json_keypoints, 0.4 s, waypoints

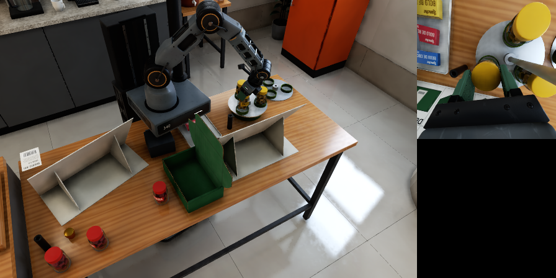R 223 371 958, -40 -10 -91, -22 98 -1, 51. Base. Camera 1053 -457 1864, -55 41 -73, 59 81 0
{"arm": {"points": [270.5, 382.6, 1067.6, 230.7, 336.5, 958.3, 215.4, 405.5, 957.6]}, "base": [0.0, 0.0, 0.000]}

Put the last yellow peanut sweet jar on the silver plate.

{"arm": {"points": [270.1, 380.7, 1051.8, 227.8, 340.5, 942.6, 215.7, 399.9, 942.2]}, "base": [0.1, 0.0, 0.000]}
